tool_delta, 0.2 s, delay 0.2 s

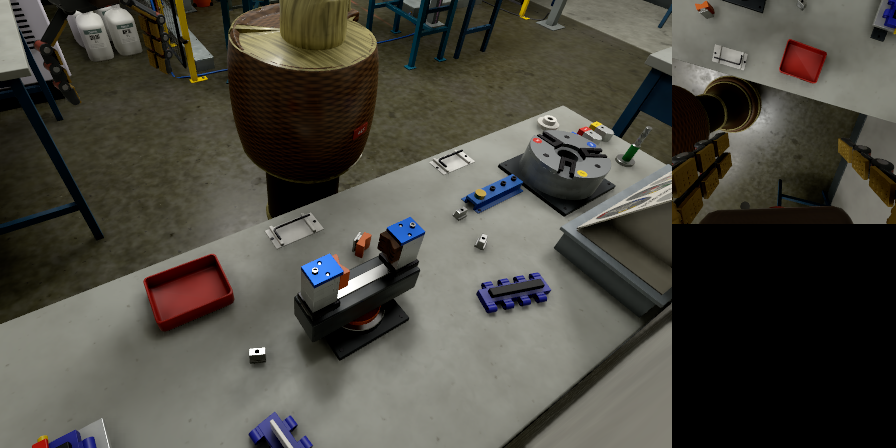R -310 338 585, 0 100 0, -63 0 -78, 132. Camera 692, 5 73 68, 100 -7 0

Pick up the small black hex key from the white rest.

R501500541500500500501
